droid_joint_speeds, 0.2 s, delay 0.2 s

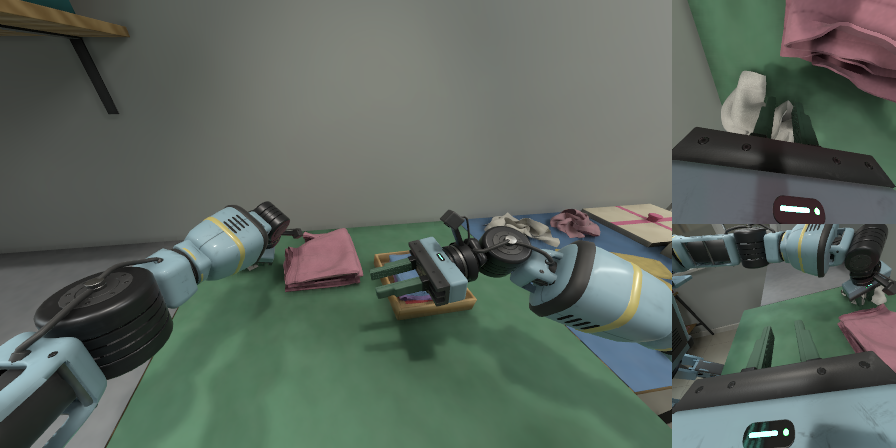R joints 90 57 -62 109 -39 48 -69, 479 -111 198, -2 97 -23, 100 2 -1, 30. L joints 112 3 -91 34 58 -74 132, 754 168 26, 37 31 -88, -92 -1 -39, 24. Torso joints 342. Base. Head -6 34. Camera 223 -9 501, 82 -8 -56, -10 -100 0

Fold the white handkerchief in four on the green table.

[0.00, 0.00, 0.00, 0.00, 0.00, 0.00, 0.00, 0.73, 0.00, 0.00, 0.00, -0.01, 0.00, 0.00, 0.00, 0.87, 0.000, 0.000, 0.000, 0.00, 0.00, 0.00]
